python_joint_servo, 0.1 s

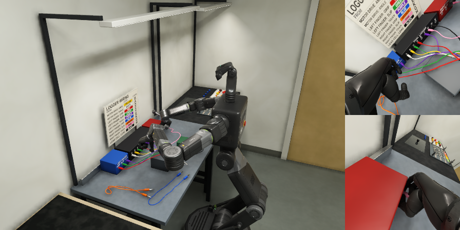R joints 64 29 -80 61 33 -87 134, 607 -326 849, 28 0 -96, 0 -100 0, 0, tips 16 36 104, 18 58 107, 6 45 63, -10 43 56, -22 41 51. L joints 69 67 -73 120 60 -60 37, 445 244 998, 0 0 -100, -94 35 0, 17, tips 16 -25 106, 17 -69 107, 6 -44 75, -10 -40 66, -22 -39 60. Torso joints 357. Base. Camera -283 1543 1947, 36 -83 -43, -92 -39 -1
right.servo_j([1.123, 0.502, -1.402, 1.062, 0.569, -1.520, 2.335])
right.gripper.move(0.000)
right.move_thumb(0.016, 0.036, 0.104)
right.move_index(0.018, 0.058, 0.107)
right.move_middle(0.006, 0.045, 0.063)
right.move_ring(-0.010, 0.043, 0.056)
right.move_little(-0.022, 0.041, 0.051)
left.servo_j([1.198, 1.177, -1.274, 2.101, 1.051, -1.051, 0.639])
left.gripper.move(0.017)
left.move_thumb(0.016, -0.025, 0.106)
left.move_index(0.017, -0.069, 0.107)
left.move_middle(0.006, -0.044, 0.075)
left.move_ring(-0.010, -0.040, 0.066)
left.move_little(-0.022, -0.039, 0.060)
torso.move(0.357)
base.move(0.000, 0.000, 0.000)

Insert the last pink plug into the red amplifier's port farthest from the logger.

right.servo_j([1.124, 0.503, -1.401, 1.066, 0.571, -1.522, 2.334])
right.move_thumb(0.016, 0.041, 0.102)
right.move_index(0.019, 0.052, 0.104)
right.move_ring(-0.011, 0.042, 0.056)
right.move_little(-0.021, 0.041, 0.051)
left.servo_j([1.198, 1.178, -1.274, 2.102, 1.051, -1.051, 0.640])
left.move_thumb(0.017, -0.025, 0.106)
left.move_index(0.017, -0.068, 0.107)
left.move_middle(0.006, -0.043, 0.074)
left.move_little(-0.021, -0.039, 0.060)
base.move(0.000, 0.000, -0.001)
